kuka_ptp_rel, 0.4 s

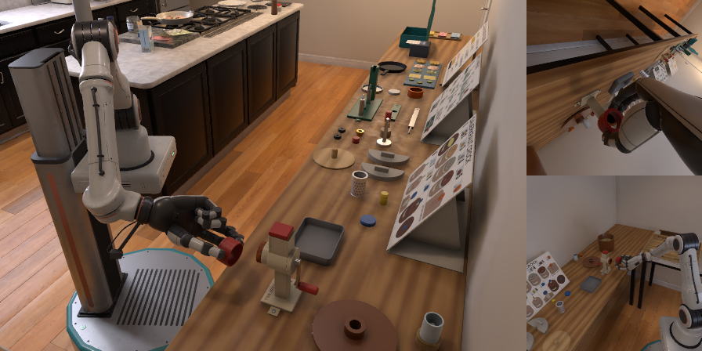R joints 76 32 105 -73 -79 -39, 460 -558 132, 83 -54 -9, 45 77 -44, 50, tips 21 30 177, 34 102 178, 9 102 178, -15 60 80, -31 59 72. Torso joints 539. Base. Camera 564 -1288 789, -2 85 -53, 100 3 0

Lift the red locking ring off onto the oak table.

PTP_REL {A1 1.16, A2 0.19, A3 -3.38, A4 -0.06, A5 5.26, A6 15.19}
GRIP(35.7)
